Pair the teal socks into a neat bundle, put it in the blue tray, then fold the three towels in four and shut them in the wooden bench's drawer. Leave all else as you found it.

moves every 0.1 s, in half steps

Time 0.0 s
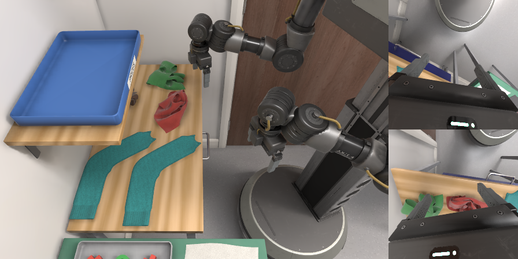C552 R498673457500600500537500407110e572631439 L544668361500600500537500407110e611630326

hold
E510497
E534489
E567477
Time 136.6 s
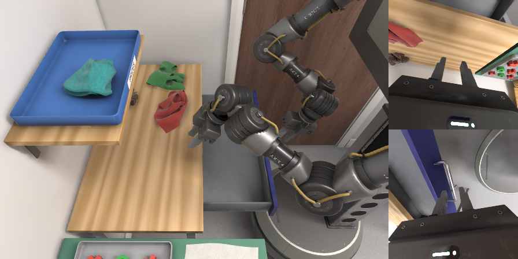C552 R576703401461592500592539499028e559633451 L490662370447585500499499400035e570642321

R496494504502504502505e493494507 L506506497504502502503
R493490511500506502500e489488511 L510512495506506501500
R494486517498506502500e486484518 L513516491508510503500
R490484523500506502500e483480524 L517518488511512505500
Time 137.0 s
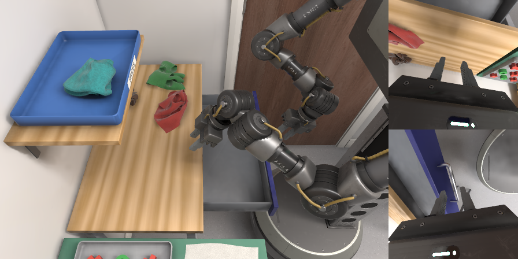C552 R575701403459591502591541496033e557631453 L491664369447584506495504400038e574645319

R487480528500506504503e481478526 L522522481513514507500
R487478528500506504500e481476528 L526522477515516508500
R487476530500506504500e483476530 L529520471513516511500
R487476532500508502500e483476530 L534516464511514513500
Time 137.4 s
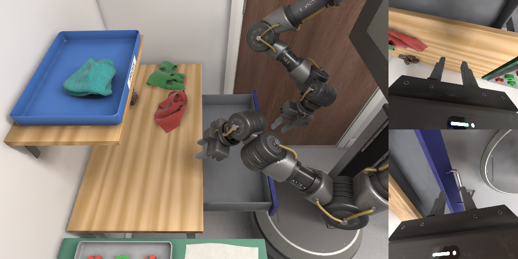C552 R572697409457590504590543492036e553626459 L497669364443580520484513402038e586651314

R485476532500508502503e485476530 L538514460512514515503e564518439
R487478530500508504500e489480531 L541512453510514517500e566512420
R487480528502506504500e494482535 L545508449506514519500
R488482523502506504500e497486528 L547502449502514520500
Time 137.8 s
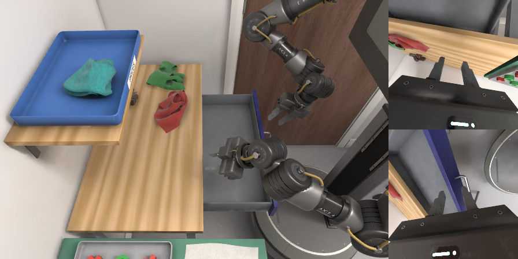C552 R570693415455589506588545487039e550621466 L504671356437572530473516405041e601654298

R490484519500506502503e496486523 L549496448500514520500
R494488515500506502500e498492518 L551494448500514520500
R497494510500504502500e502498514 L551492450498512520500
Re503500508 L547490455496510521503
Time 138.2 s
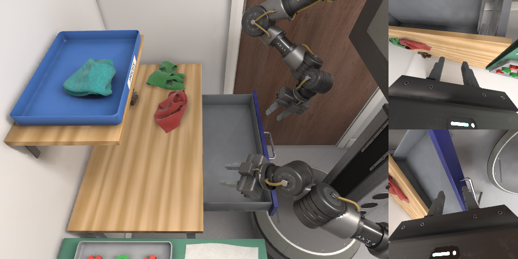C552 R568689419454588509587547484042e550619470 L516670344430561537461511409041e617652283

L546488461494510519500
R500500500 L539488468494510515500
L533490474495508511500
L522494481497504508500
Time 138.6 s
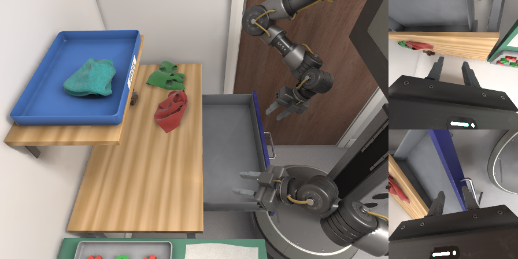C552 R568689419454588509587547484042e550619471 L525668336426554540453502412044e630648275

L515496488497502506500
L508498495498502502500
hold
hold
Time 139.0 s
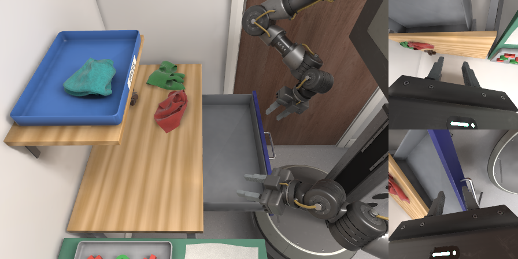C552 R568689419454588509587547484042e550619471 L527667335426553541452500412044e633647274

hold
hold
R498498496
R493498489496502502500
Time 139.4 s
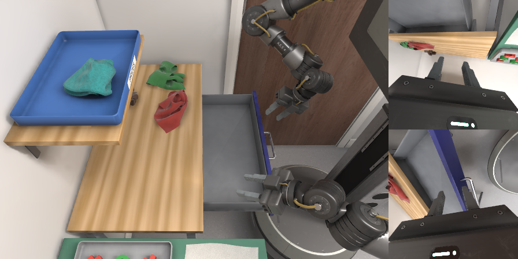C552 R567689418454588509587547484042e550619470 L527667335426553541452500412044e633647274

R487496475494504505500e501504492
R478494460493504507500e503510490
R470490449489506507500e505512487
R461486438485508510500e504512483
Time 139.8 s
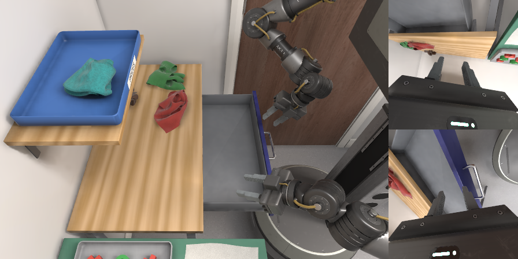C552 R563688411450587506584550478042e551621468 L527667335426553541452500412044e633647274

R454480429483510510500e506512479
R445476424481512510500e505514475
R437468420479514512500e507516475
R431462419477518513500e509518473
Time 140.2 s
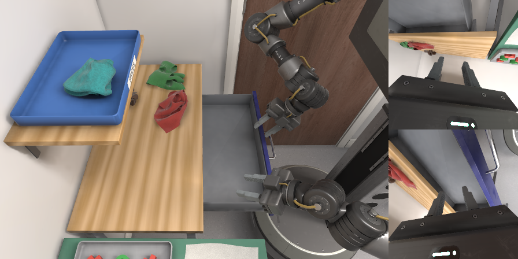C552 R552683395444583499578552464042e553625464 L527667335426553541452500412044e633647274

R421456420477520513500e509518469
R415452427477524513500e511518469
R411448437477526511500e511516469
R404444450477530509500e513516468
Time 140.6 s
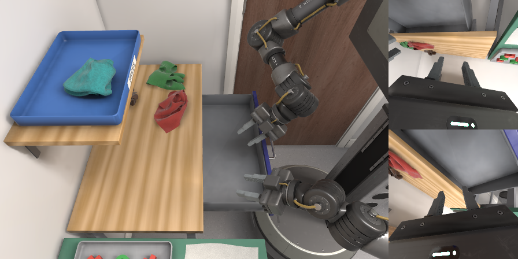C552 R534673380437578497565550443042e556629457 L527667335426553541452500412044e633647274

R404448464478532504500e513518468
R401452481478534502500e515516470
R403458495478534500500e515516472
R409466510479534496500e515516474
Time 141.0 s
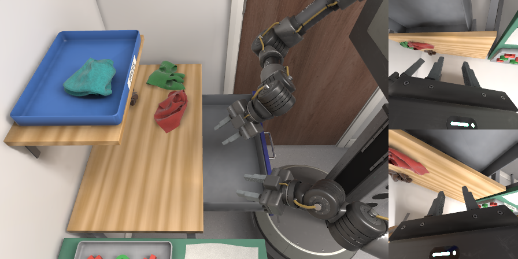C552 R513663375436577500548540422042e559633450 L527667335426553541452500412044e633647274

R414476526481536494500e515516474
R420488539483536492500e518514478
R431500548483534488500e518514480
R441510553484532486500e518514480
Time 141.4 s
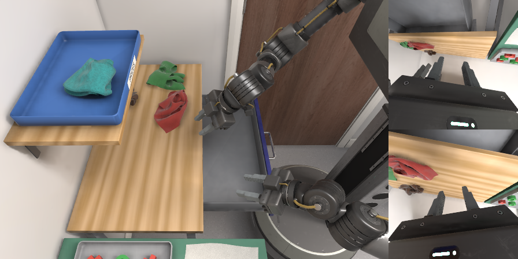C552 R495661384444583506526524406042e563637445 L527667335426553541452500412044e633647274

R454520555484532486500e518514482
R464530558486530483500
R474534555486526483500
R483536550488524485500
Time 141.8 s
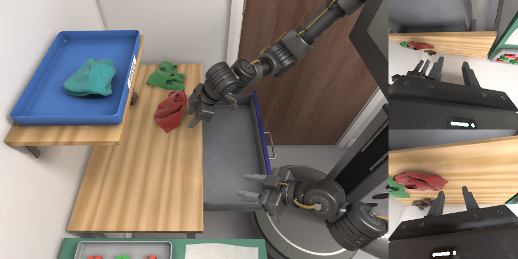C552 R488667396457590508508512401042e567640441 L527667335426553541452500412044e633647274

R491538545490522485500
R496536541491518487500
R500532534491514489500
R503528526493510491500
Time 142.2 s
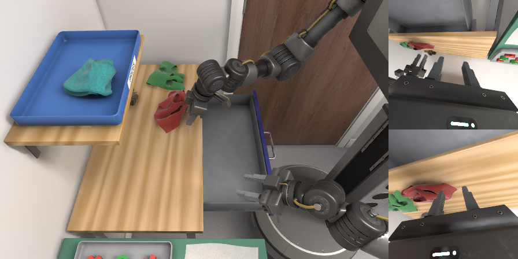C552 R487674403465594506497505400042e570642439 L527667335426553541452500412044e633647274

R502520518495508492500
R503512512498506496500
R503506506
hold
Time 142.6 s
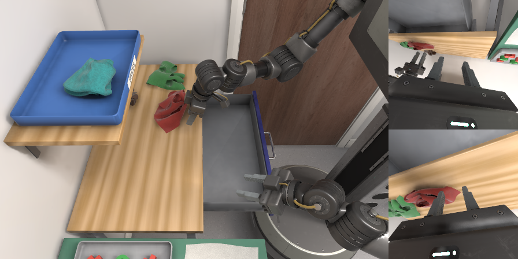C552 R488677406469595505493503400042e571642439 L527667335426553541452500412044e633647274

hold
B502500500
B511500500
R498500500500500498500 B526500500
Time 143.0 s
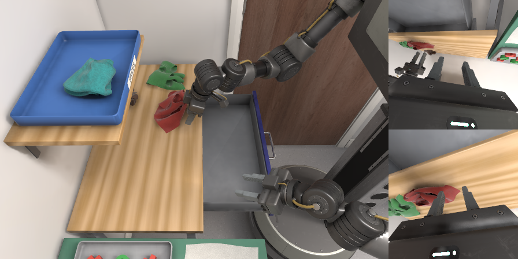C552 R485676406468595505493503400042e570642439 L525667335425553541452500412044e631647274

B539500500
B544500500
B539500500
B526500500
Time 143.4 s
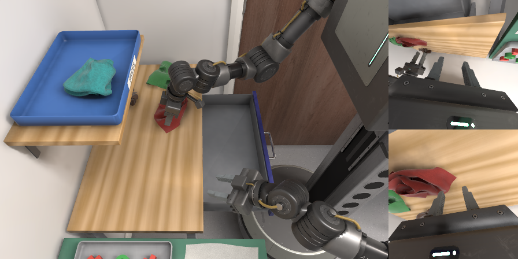C552 R466678406470595505493503400042e553642438 L505668335426554541452501412044e614647274

hold
hold
hold
hold
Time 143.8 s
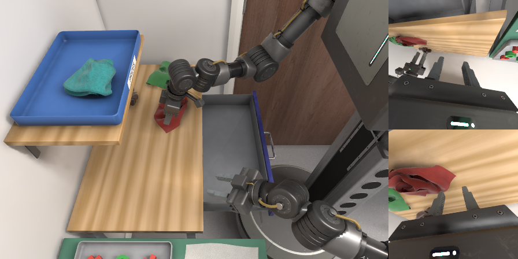C552 R467676406469595505493503400042e550642438 L506667335426553541452500412044e612647274

hold
hold
hold
hold
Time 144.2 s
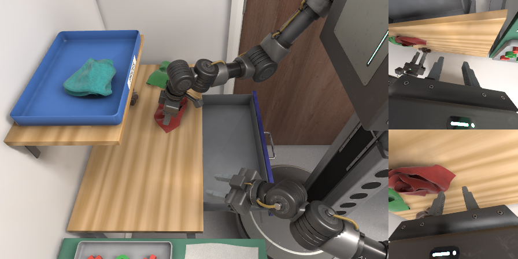C552 R466677406470595505493503400042e550642438 L506667335426553541452500412044e612647274

hold
hold
R498506500
R500510500500502500500
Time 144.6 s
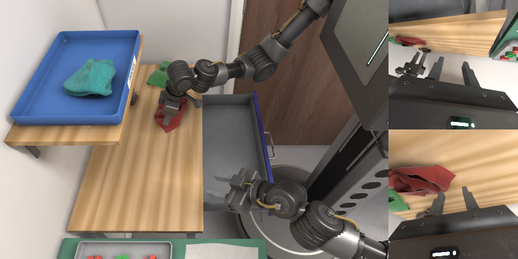C552 R466677406470595505493503400042e550642438 L505667335426553541452500412044e612647274

R500516500
R500522500500504500500
R498530502500504500500
R498534502500504500500
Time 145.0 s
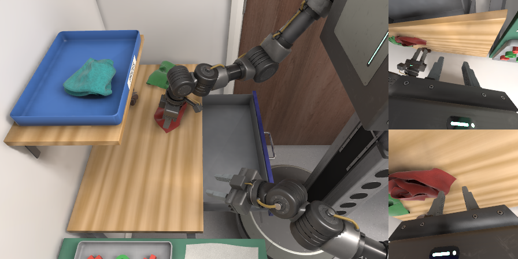C552 R466683406470595506490503401042e550642438 L506667335426553541452500412044e612647274

R498536502500504500500
R498536500498504500500
R498536500498504500500
R498534500500504500500
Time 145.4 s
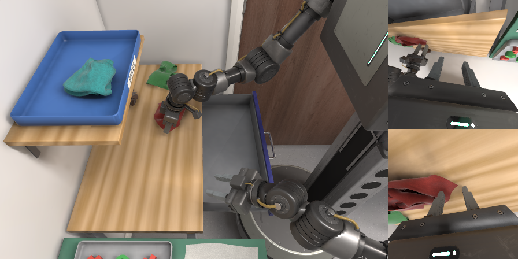C552 R466690406470595506487503401042e551643437 L506667335426553541452500412044e612647274

R498530500
R498526500500504502500
R498520500
R500512500500502500500
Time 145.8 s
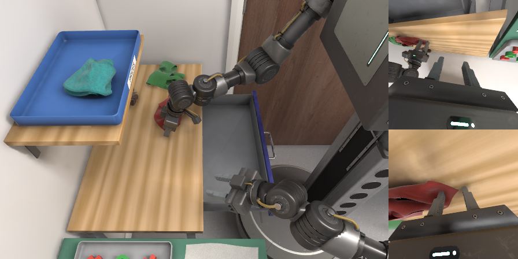C552 R465696406470595508484503401042e551643437 L506667335426553541452500412044e612647274

hold
hold
R500502500500500500494
R500502502500500500489
hold
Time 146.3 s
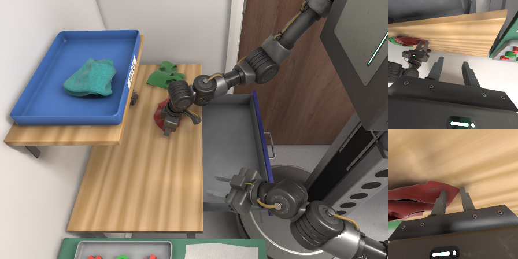C552 R465696406470595508484503401031e551643437 L506667335426553541452500412044e612647274

R500504504500500500495
hold
R500502504502500500495
R501502506
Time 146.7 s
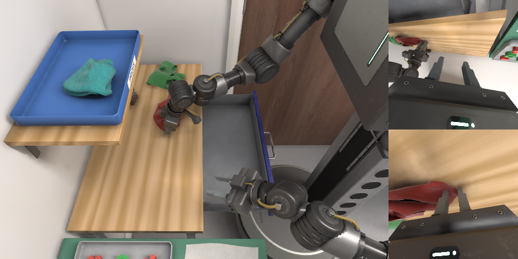C552 R465696407470595508484503401021e551643437 L506667335426553541452500412044e612647274

R500504504502500500495
R500502504
R500502504502502500495
hold
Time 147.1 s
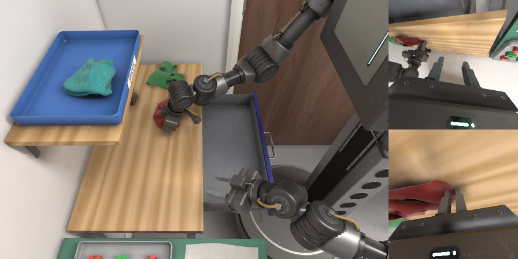C552 R465696408470595510484505401011e551643438 L506667335426553541452500412044e612647274

R500504504500500498497
R500504504500500498500
R500504504500500500497
hold
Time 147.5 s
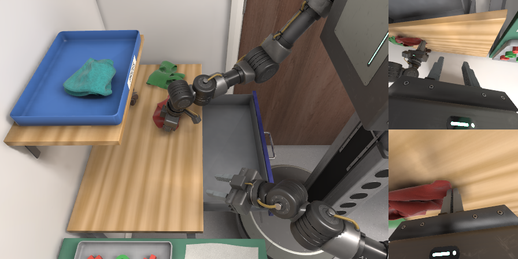C552 R465696408470595510484505401002e551643438 L506667335426553541452500412044e612647274

R502504504500500500506
R502504504500500498495
hold
hold
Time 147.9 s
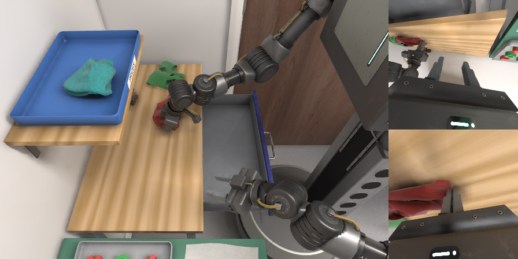C552 R465696408470595510484505401002e551643438 L506667335426553541452500412044e612647274

hold
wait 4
R502496502500498502500
R502488504498496502500
R504476504496492504500
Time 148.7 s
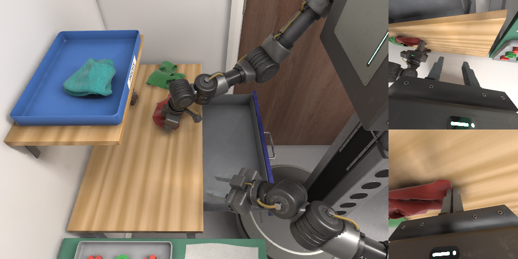C552 R466695408470595509485505401002e552643439 L506667335426553541452500412044e612647274

R507466505495488507500
R511456507495486511500
R511450509495484513500
R511450511497484512500
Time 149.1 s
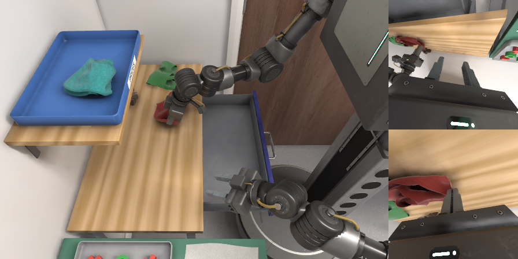C552 R468686410462593502495500400002e557647443 L506667335426553541452500412044e612647274

R509450509499484512500
R507454505500484514500
R506456503502484514500
R508458501504482514500
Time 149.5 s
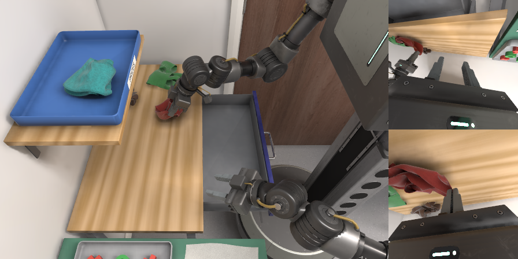C552 R469676411453588497506500400002e562649446 L506667335426553541452500412044e612647274

R508456501506480513500
R510458501506478513500
R510458501507478513500
R510458501508478515500
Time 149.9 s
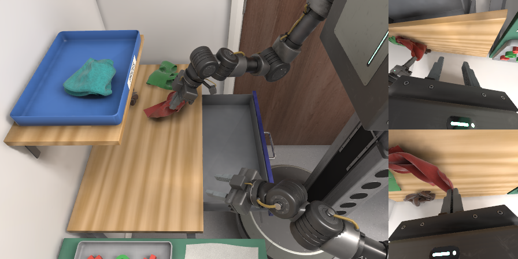C552 R472667412445584493521506403002e565651448 L506667335426553541452500412044e612647274

R510458503510476515500
R512458503510476515500
R512458503512476515500
R512460503514476515500
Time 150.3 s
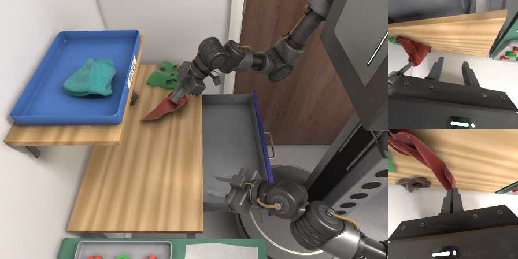C552 R474659412439578490535515408002e569652449 L506667335426553541452500412044e612647274

R512460503513478513500
R510460503513478513500
R511462505514480515500
R511464505516482514500
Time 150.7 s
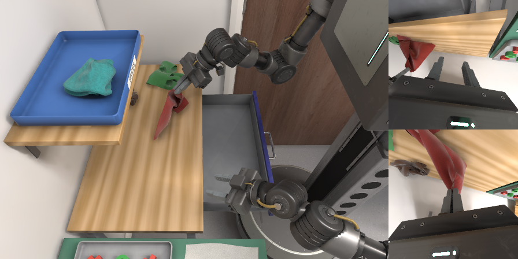C552 R477649413432572486548530418002e572653448 L506667335426553541452500412044e612647274

R509464507515482512500
R505464508515482512500
R506462503515482512500
R506460501518480514500
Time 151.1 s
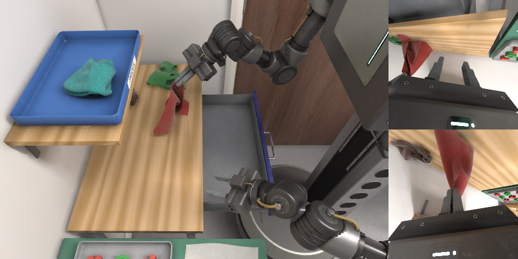C552 R478641414428567485555544429002e573653446 L506667335426553541452500412044e612647274

R506458499520480514500
R506454499522480514500
R506454497524478513500
R507456493524478515500
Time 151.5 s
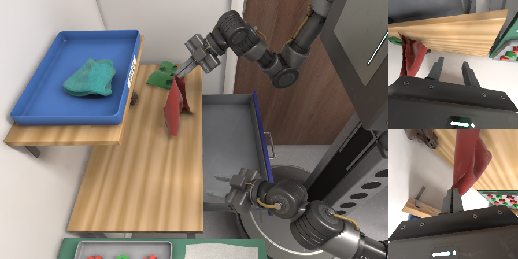C552 R479633414424563484559557444002e572653441 L506667335426553541452500412044e612647274

R507454493524478515500
R508456495524478513500
R509458493524480514500e491494475
R510458495526482515500
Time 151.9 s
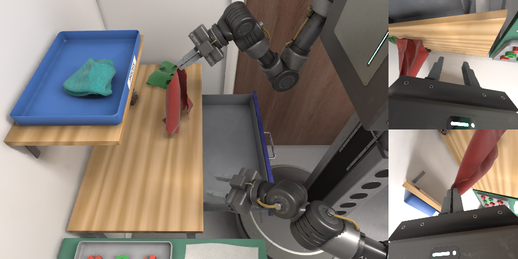C552 R481623412420557482560573468002e571652436 L506667335426553541452500412044e612647274

R510462495524482513500
R510464495521482512500
R509468493521484512500
R508472495519486510500
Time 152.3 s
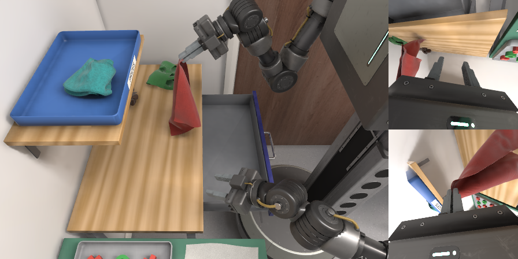C552 R483615411417553481555583488002e568651435 L506667335426553541452500412044e612647274

R506476497517488508500
R506480495515490508500
R506482497513492507500
R504488500509494505500
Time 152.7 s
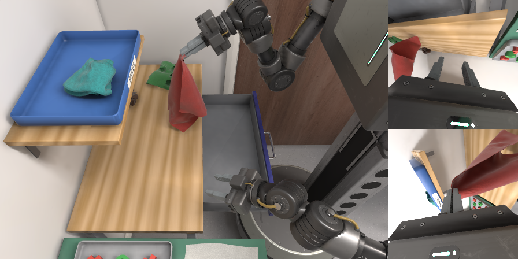C552 R484611410416550480551586501002e566650435 L506667335426553541452500412044e612647274

R504492498504496504500
hold
hold
hold
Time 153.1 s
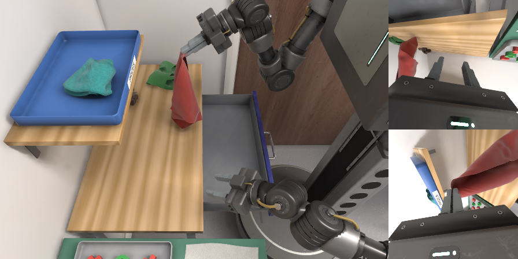C552 R485610410415549480550587504002e566650435 L506667335426553541452500412044e612647274

hold
R500496500502500500500 L500496500
R500482500e500482496 L500482500e500482500
R500466500e502464496 L500466500e500464500
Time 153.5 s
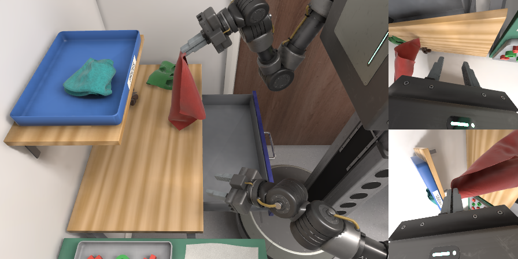C552 R485608410415550480550587505002e565649434 L506666335426553541452500412044e612646274

R500452500e500454496 L500452500e498454498
R502446502e493452495 L502446500e495454494
R500448502e494454497 L500448500e496456496
R500458500e498458500 L500458500e500458500
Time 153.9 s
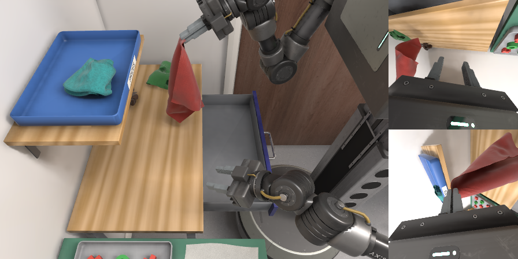C552 R485597410416550480550587505002e564639433 L506655335426553541452500412044e611636273

R500464500e504462504 L500464500e502460504
R500476500e513468509 L500476500e507464507
Re511486507
hold
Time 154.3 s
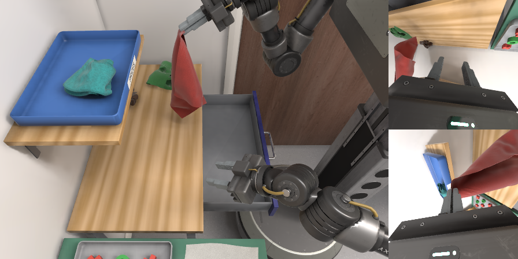C552 R485592410415550480550587505002e566632434 L506650335426553541452500412044e612629274

hold
hold
R500498500
hold
